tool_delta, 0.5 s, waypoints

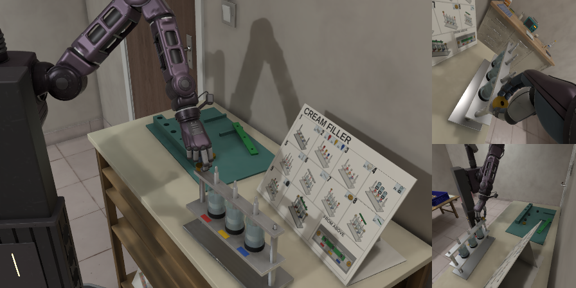R -41 659 986, 1 100 0, 42 0 -91, 20, tips 13 23 104, 20 55 105, 5 57 105, -9 36 47, -18 35 43. Base. Camera 862, 0 52 85, 100 1 0

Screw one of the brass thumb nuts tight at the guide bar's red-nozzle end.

R497500502500499633486t502525490i498488496m500488495r500500500l501499500 B500500500
